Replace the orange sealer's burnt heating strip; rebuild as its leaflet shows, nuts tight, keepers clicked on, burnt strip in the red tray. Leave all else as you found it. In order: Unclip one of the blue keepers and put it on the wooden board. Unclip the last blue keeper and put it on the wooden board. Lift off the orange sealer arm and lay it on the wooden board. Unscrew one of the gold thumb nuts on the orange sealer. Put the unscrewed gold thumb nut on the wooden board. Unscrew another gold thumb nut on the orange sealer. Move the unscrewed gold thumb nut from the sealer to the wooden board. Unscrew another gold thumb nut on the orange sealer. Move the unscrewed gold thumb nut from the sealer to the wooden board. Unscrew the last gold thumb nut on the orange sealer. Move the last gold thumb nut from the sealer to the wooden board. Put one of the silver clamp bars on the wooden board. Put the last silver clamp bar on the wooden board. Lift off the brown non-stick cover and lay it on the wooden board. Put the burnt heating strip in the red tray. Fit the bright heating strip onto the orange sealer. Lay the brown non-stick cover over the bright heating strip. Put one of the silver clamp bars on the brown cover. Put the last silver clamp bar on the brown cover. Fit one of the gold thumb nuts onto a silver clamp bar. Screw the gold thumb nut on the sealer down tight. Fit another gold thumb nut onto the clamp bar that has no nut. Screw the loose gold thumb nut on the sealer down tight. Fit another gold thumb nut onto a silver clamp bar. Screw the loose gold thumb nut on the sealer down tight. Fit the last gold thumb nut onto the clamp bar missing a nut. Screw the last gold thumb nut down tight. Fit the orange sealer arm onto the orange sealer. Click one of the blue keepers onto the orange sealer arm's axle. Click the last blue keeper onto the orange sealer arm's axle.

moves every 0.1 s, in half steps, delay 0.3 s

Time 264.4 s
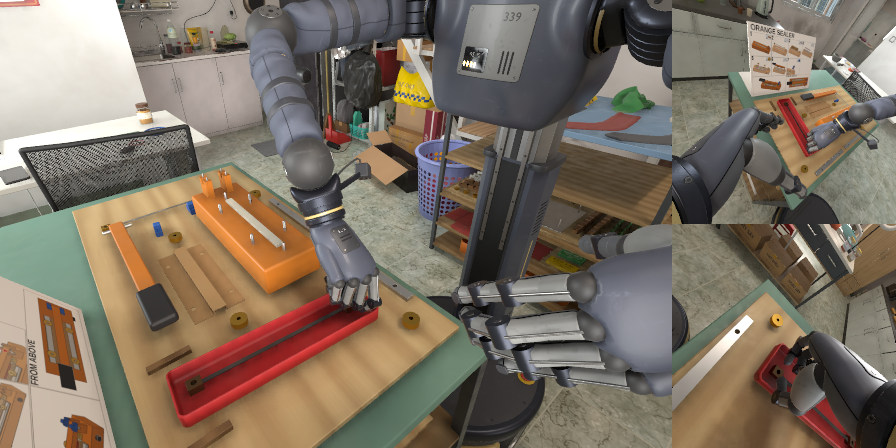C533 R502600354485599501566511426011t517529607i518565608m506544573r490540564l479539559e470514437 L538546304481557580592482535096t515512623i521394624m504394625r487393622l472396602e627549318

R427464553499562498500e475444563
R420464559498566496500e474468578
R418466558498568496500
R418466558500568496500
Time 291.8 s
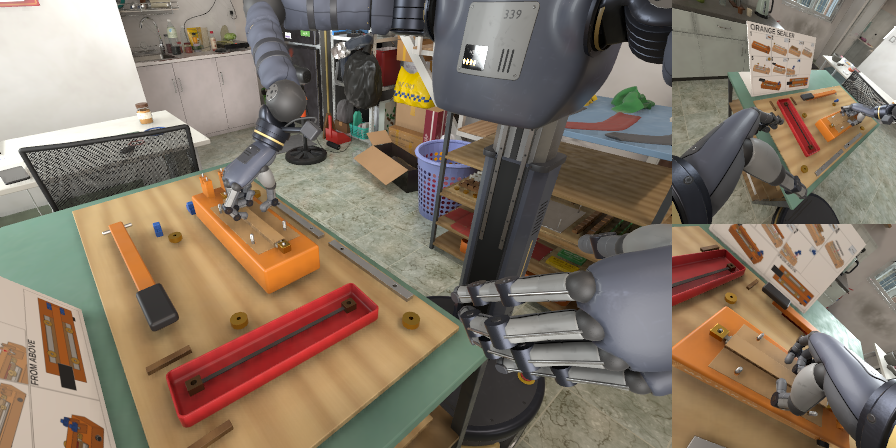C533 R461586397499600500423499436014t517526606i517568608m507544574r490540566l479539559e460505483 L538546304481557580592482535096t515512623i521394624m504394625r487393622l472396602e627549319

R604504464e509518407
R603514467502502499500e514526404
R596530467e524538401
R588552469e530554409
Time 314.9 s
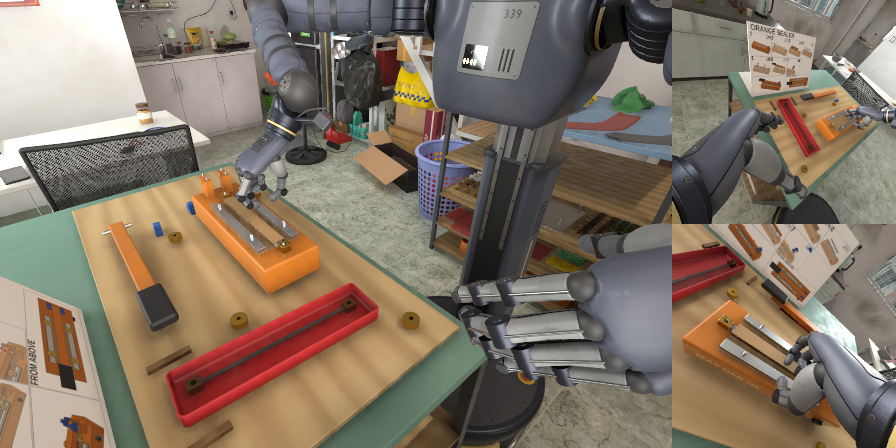C533 R464584403498600502421500438009t517530606i517565608m506544567r490542558l478540553e461506490 L538546304481557580592482535096t515512623i521394624m504394625r487393622l472396602e627548319

Rr500499505
Rm500500502l501500502
Rt500500501i500500501
Rt501495506i499507509m500501508
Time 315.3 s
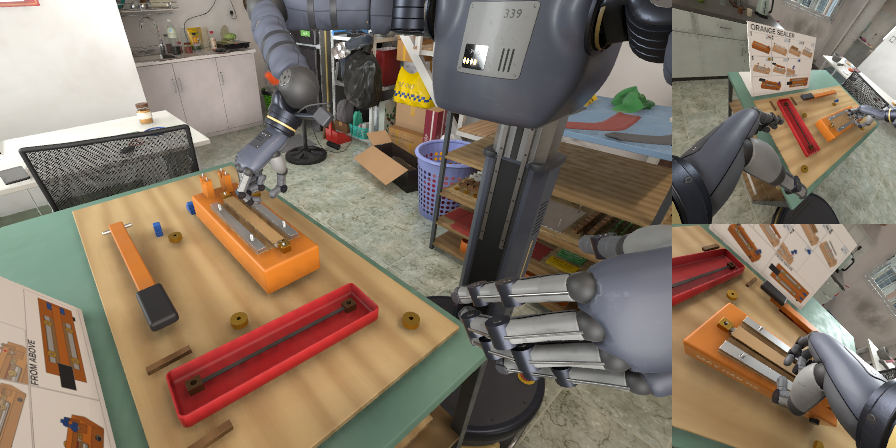C533 R464583403498600502421500438008t517530606i518564608m506543573r490540564l478540557e461506490 L538546304481557580592482535096t515512623i521394624m504394625r487393622l472396602e627548319

Rt500481516i499520516m499507527
Rt501468516i504534514m498533545l500500501
Rt498466509i506532506m499553540
Rt498477501i503518499m501549521l500500501
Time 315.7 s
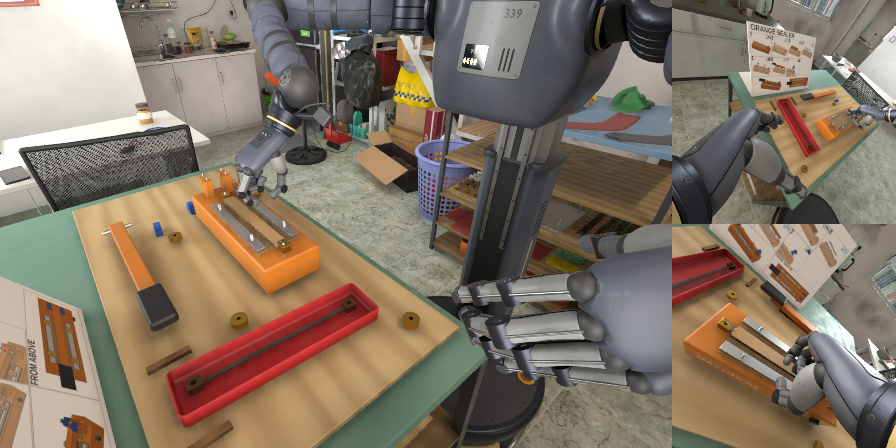C533 R464583403498600502421500438020t518524614i516574619m505544585r490540566l479540558e461506490 L538546304481557580592482535096t515512623i521394624m504394625r487393622l472396602e627548319

Rt497489499i503507499m501532504
Rm501515500
hold
Rl501499501
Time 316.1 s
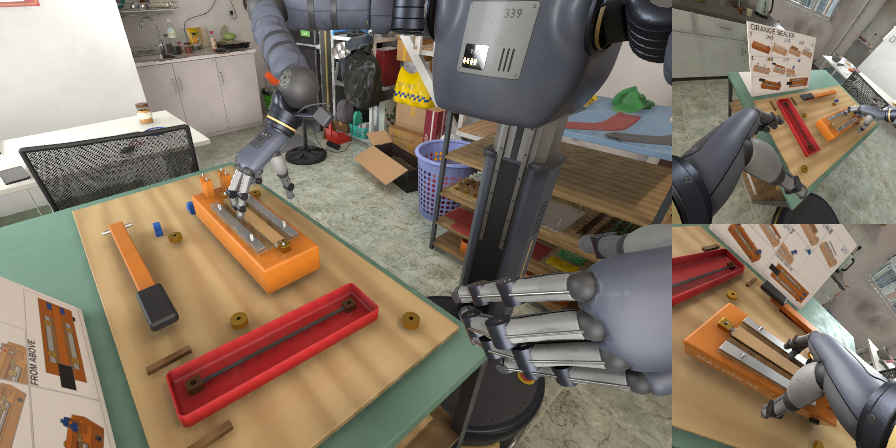C533 R464583403498600502421500438096t516489623i522605624m506599625r490540566l478540559e461506490 L538546304481557580592482535096t515512623i521394624m504394625r487393622l472396602e627548319

Ri500498501m500499500
R501498497t500508501i500487501m500490500
R506496494500498500500t500511501i500485501m500488500
R522492481500494500500t500512501i501488500m500488500
R540488465499490498500t500512500i501489500m500488500
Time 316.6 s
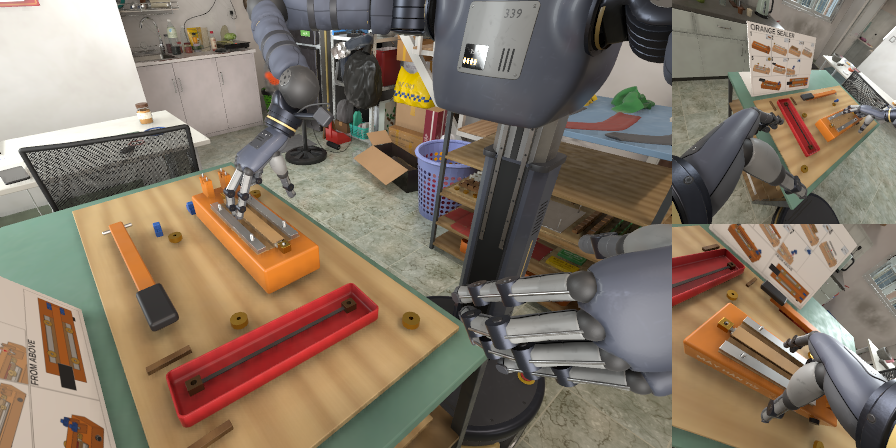C533 R464583403498600502421500438096t515489623i523605625m506605625r490540566l479539560e461506490 L538546304481557580592482535096t515512623i521394624m504394625r487393622l472396602e627548319

R557490449499484498500t500512500i500488500m500488500
R568494436500480500500t500512500i500489500m500488500e496498425
R574498431500480500500t500512500i500488500m500488500e500498411
R576498430497480499500t500510500i500495500m500488500e505504413
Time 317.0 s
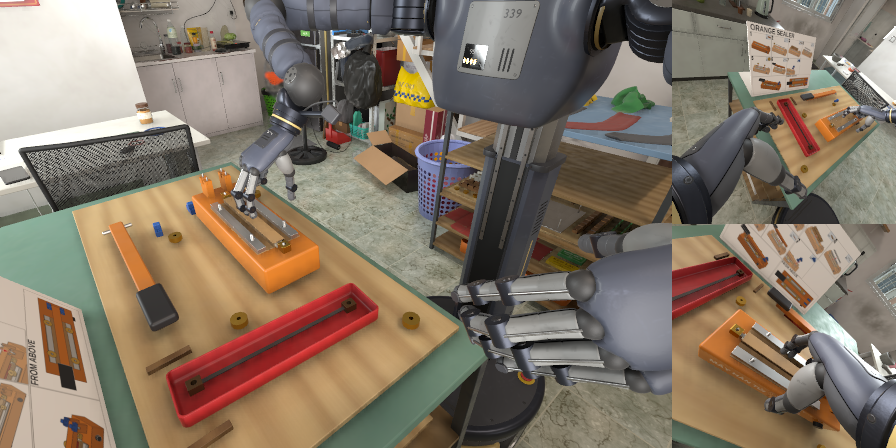C533 R470581397499600502425500434067t515504625i524586626m506588625r490540566l479539560e460506482 L538546304481557580592482535096t515512623i521394624m504394625r487393622l472396602e627548319

R578498430497478499500t500509500i500494500m500495500e511506412
R577500431499478498500t500503500m500496500e516502412
R577502431499478498500t500503500
R577502431500480500500t501502499i500498499m500497499
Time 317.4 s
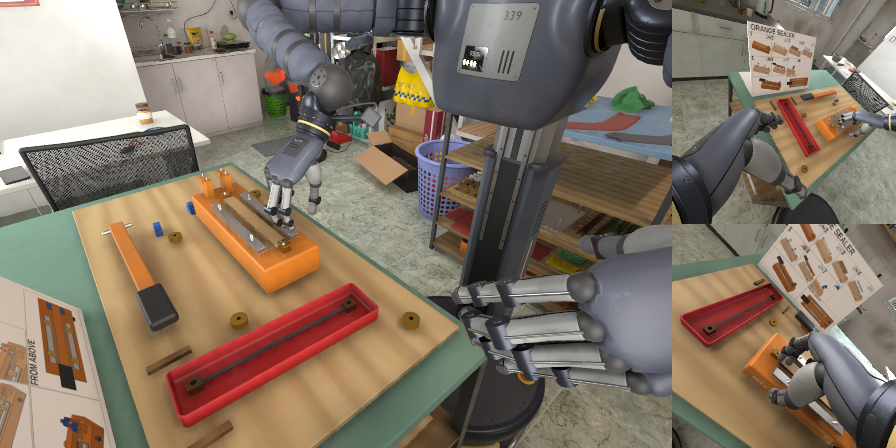C533 R487581382499600501437500422040t515518625i524574626m506573625r490540566l479539560e461506463 L538546304481557580592482535096t515512623i521394624m504394625r487393622l472396602e627548318

R577510431500480500500t501507499i499496499m500495499r500500497l500500498
R575522432497480499500t500501500i499500500m501500500r500501500l500501500e535522422
R570536437497480499500i500501501r500500501e538524427
R567544439499480498500l500500501e543532432
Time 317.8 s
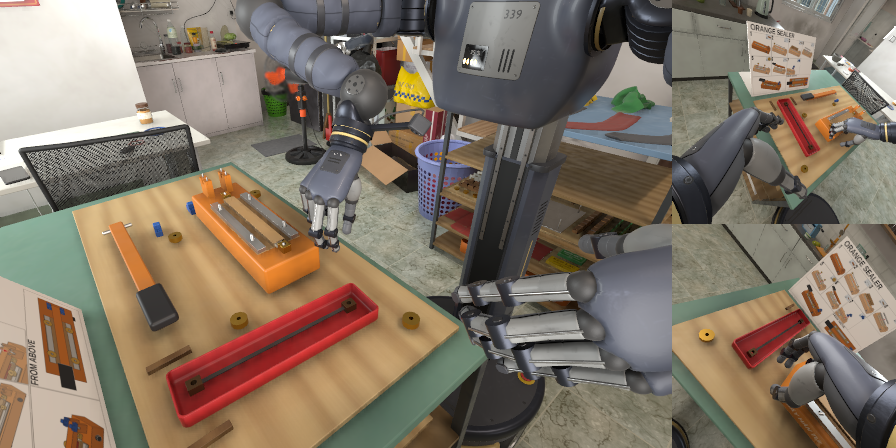C533 R504581366499600501450500413032t515523624i524570625m506570625r490540566l479539560e466509444 L538546304481557580592482535096t515512623i521394624m504394625r487393622l472396602e627548318

R562546446499482498500m500501500e539534445
R550538455497486499500
R535528468497490499500
R520516482
